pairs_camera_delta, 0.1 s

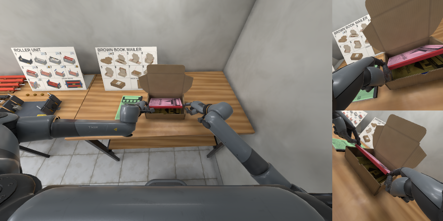R 146 23 697, -21 51 83, -36 -83 42, 0, tips 35 78 95, 30 116 119, 6 40 65, -13 37 60. L -114 18 693, 23 51 83, 23 80 -55, 0, tips 35 -78 94, 29 -107 122, 6 -40 65, -13 -37 59. Base. Head 0 54. Camera 646, 0 -59 -81

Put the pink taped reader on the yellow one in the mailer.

R: position x=+10 y=-5 z=-6 rotation rx=+0.2 ry=-0.8 rz=-1.2 thumb thumb_x=+0 thumb_y=+0 thumb_z=+0 index index_x=+1 index_y=+6 index_z=-3 middle middle_x=+0 middle_y=+0 middle_z=+0 ring ring_x=+0 ring_y=-1 ring_z=+1 | L: position x=-9 y=-4 z=-6 rotation rx=+0.0 ry=+0.9 rz=+1.1 thumb thumb_x=+0 thumb_y=+0 thumb_z=+0 index index_x=+0 index_y=+3 index_z=+1 middle middle_x=+0 middle_y=+0 middle_z=+0 ring ring_x=+0 ring_y=+0 ring_z=+1
